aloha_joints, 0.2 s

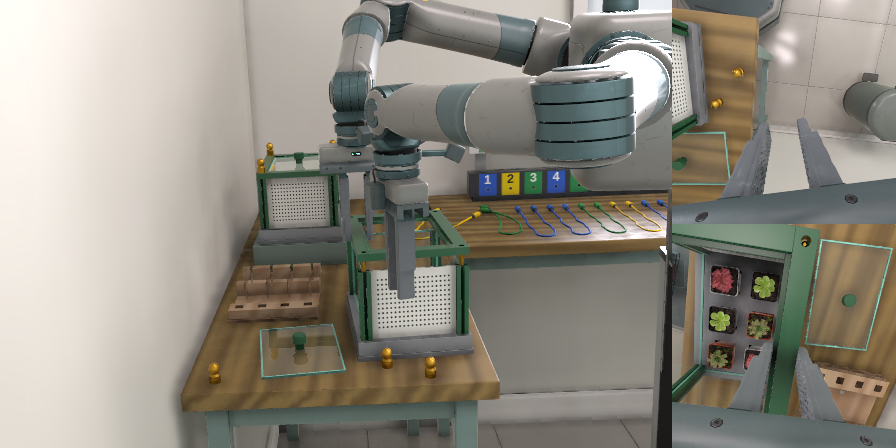R joints 107 1 -113 98 -75 66 -12, 521 92 194, 0 -1 -100, 98 21 0, 28. L joints 94 76 -97 132 -92 87 -102, 422 388 194, 0 -1 -100, -38 93 -1, 33. Torso joints 786. Base. Camera 334 1522 586, 15 -96 -25, -99 -14 -5
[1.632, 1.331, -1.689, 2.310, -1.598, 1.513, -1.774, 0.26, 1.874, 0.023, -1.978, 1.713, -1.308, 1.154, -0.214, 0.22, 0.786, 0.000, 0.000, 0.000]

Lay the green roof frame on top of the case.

[1.634, 1.332, -1.688, 2.310, -1.596, 1.515, -1.774, 0.26, 1.861, 0.016, -2.002, 1.711, -1.320, 1.130, -0.202, 0.00, 0.785, 0.000, 0.000, 0.000]
